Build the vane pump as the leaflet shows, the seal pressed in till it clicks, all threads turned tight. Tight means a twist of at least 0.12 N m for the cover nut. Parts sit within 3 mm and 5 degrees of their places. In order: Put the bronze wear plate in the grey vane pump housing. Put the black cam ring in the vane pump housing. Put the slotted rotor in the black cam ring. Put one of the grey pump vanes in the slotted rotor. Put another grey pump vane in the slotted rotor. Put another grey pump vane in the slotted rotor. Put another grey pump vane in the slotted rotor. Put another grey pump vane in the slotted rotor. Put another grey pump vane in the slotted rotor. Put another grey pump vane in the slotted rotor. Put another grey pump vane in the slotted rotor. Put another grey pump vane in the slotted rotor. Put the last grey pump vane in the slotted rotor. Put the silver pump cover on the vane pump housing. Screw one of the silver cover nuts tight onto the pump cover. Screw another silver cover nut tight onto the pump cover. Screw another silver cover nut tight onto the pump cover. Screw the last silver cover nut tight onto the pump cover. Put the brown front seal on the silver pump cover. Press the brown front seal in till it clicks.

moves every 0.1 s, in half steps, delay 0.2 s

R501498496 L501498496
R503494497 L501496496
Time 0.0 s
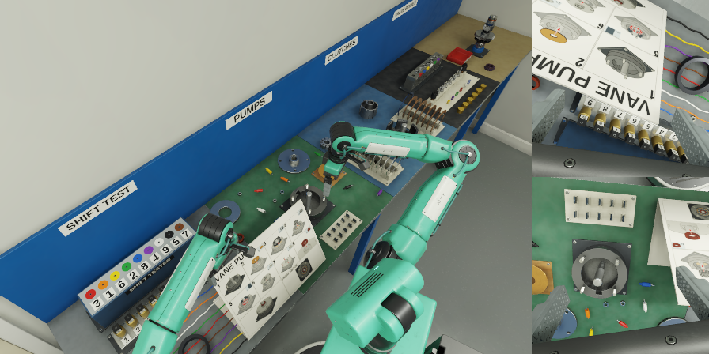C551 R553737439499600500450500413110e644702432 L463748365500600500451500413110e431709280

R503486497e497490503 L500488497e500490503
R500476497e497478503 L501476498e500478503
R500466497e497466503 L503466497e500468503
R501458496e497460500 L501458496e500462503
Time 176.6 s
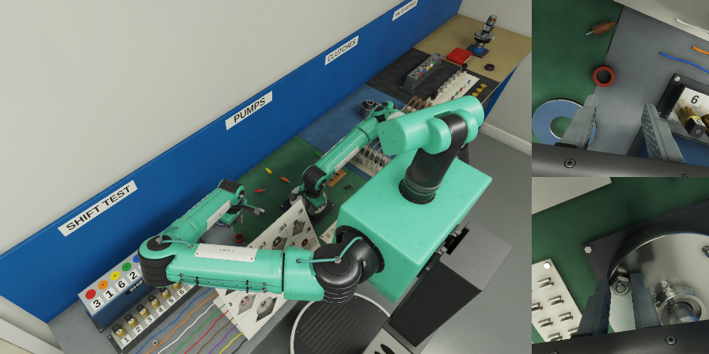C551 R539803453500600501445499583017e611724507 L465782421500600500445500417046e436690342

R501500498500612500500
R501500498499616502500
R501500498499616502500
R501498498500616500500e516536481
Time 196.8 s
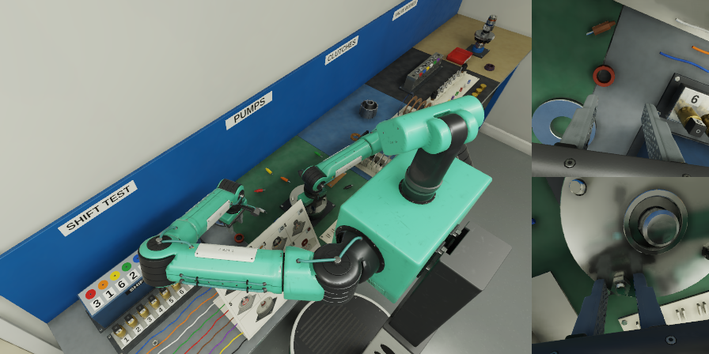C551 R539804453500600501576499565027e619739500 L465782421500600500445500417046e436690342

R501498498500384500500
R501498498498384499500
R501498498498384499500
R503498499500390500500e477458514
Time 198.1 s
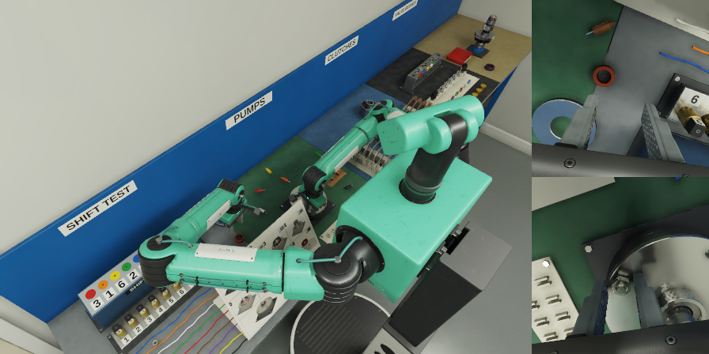C551 R539804453500600501438499579027e610723507 L465782421500600500445500417046e436690342

R503500499500598500500
R503500499499614502500e521538485
R503500499499616502500
R503500499500616500500
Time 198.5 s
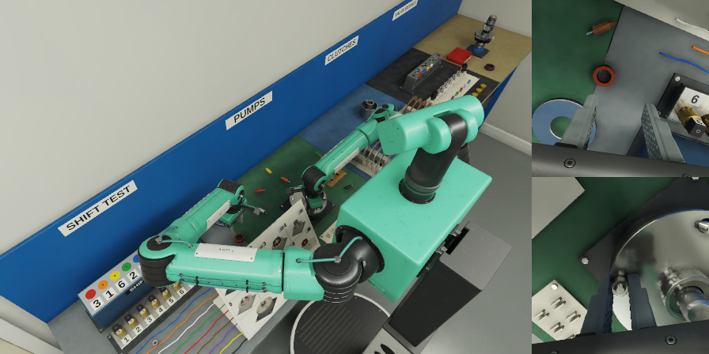C551 R539804453500600501480499598016e613728506 L465782421500600500445500417046e436690342

R501498498500616500500
R501498498500616500500
R501498498500616500500e515536478
R501498498499616502500
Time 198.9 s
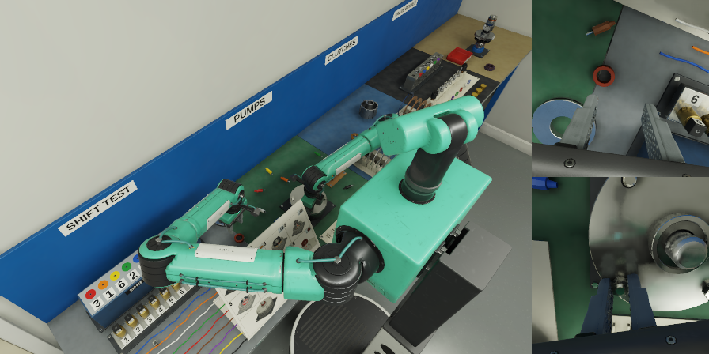C551 R539804453500600501559500580016e617736502 L465782421500600500445500417046e436690342

R501498498499616502500
R501498498499616502500
R501498498500616500500
R501498498500616500500e513540468
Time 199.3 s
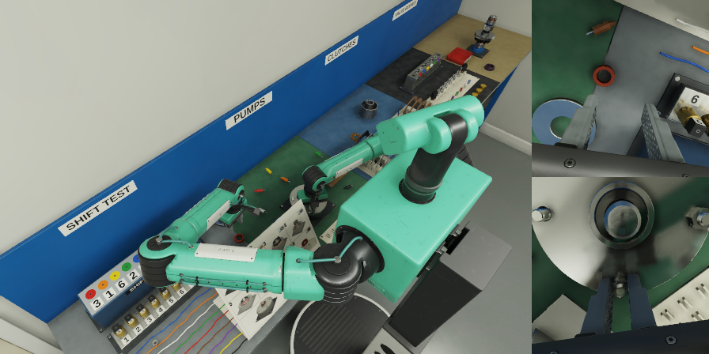C551 R539804453500600501600500510016e621744496 L465782421500600500445500417046e436690342

R501498498499610502500
R501498498499576502500
R501498498500540500500
R501498498500514500500
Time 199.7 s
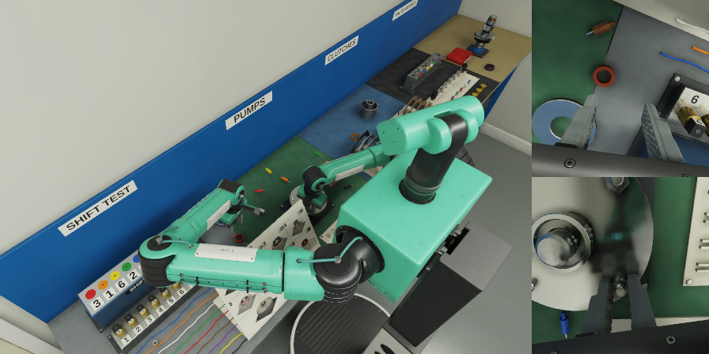C551 R539804453500600500575500434016e625753489 L465782421500600500445500417046e436690342

hold
hold
R501498498500484500511
R501498498500462500500
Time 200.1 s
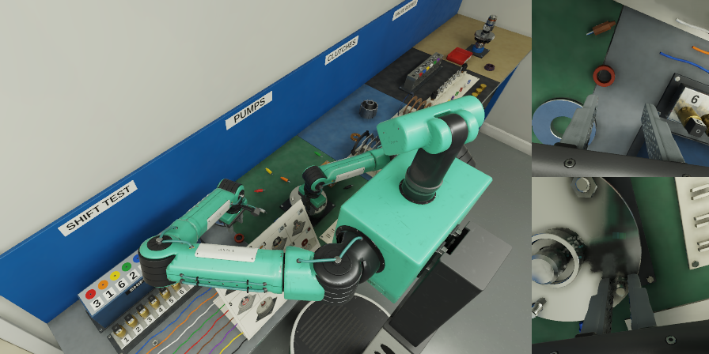C551 R539804453500600500562500421016e625755487 L465782421500600500445500417046e436690342

R500498500500430500500
R503498499500402500500
R503498499500386500500e482452540
R503498499500384500500
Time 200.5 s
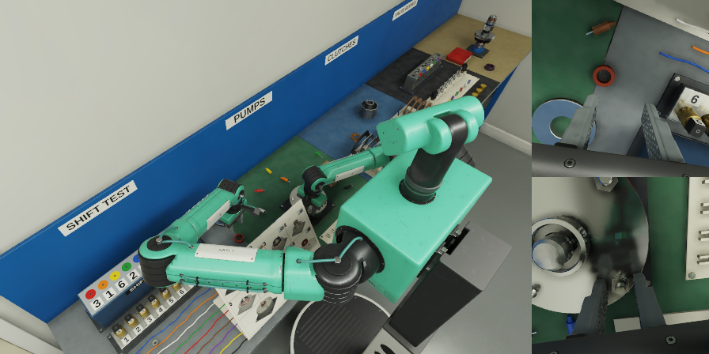C551 R539804453500600501580500440027e624753490 L465782421500600500445500417046e436690342

R502498501500384500500
R503498499500384500500
R503498499500384500500
R501498498500384500500e477456525
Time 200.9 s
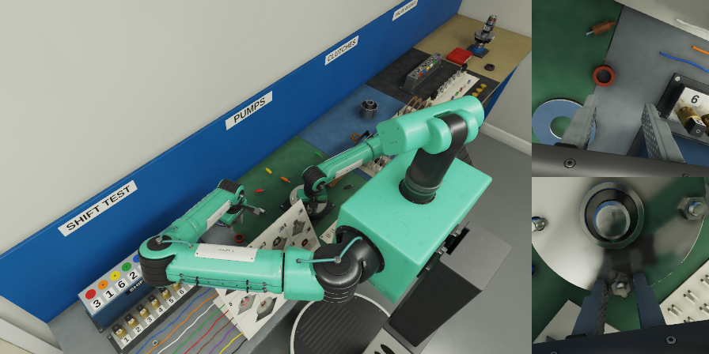C551 R539804453500600501598500519027e620743497 L465782421500600500445500417046e436690342

R501498498500384500500
R501498498500384500500
R503500497500384500500
R503498499500384500500
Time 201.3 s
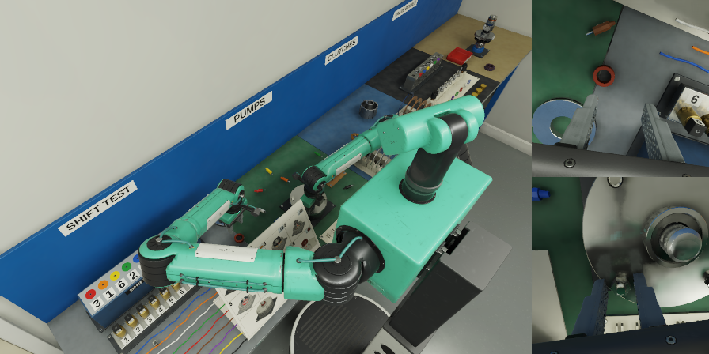C551 R539804453500600501552499585027e616735502 L465782421500600500445500417046e436690342

R503498499500384500500e474456517
R503498499498392499500
R503498499500424500500
R503498499500460500500
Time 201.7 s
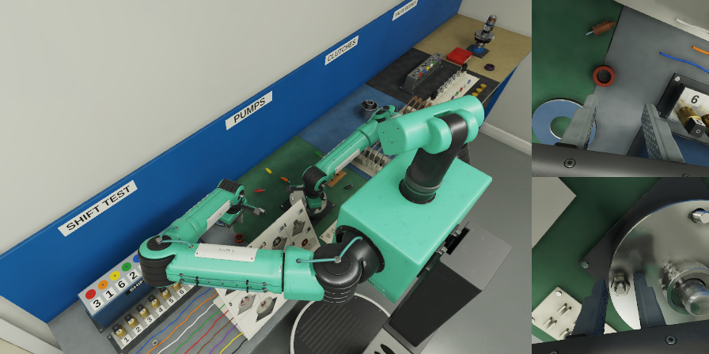C551 R539804453499600501471499596027e612726506 L465782421500600500445500417046e436690342

hold
hold
R501500498500500500500
hold
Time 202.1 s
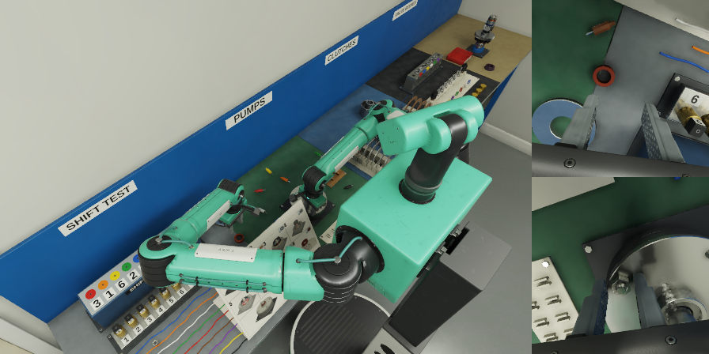C551 R539804453500600501438499579027e610723507 L465782421500600500445500417046e436690342

R503498499500500500473
R502498501
hold
hold
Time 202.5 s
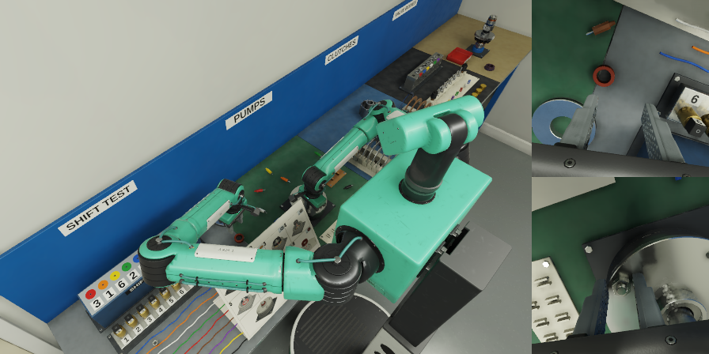C551 R539804453500600501438499579017e610723507 L465782421500600500445500417046e436690342

R503498499500502500500
R503498499500516500500
R503500499500536500500
R503500499500570500500
R503500499500598500500
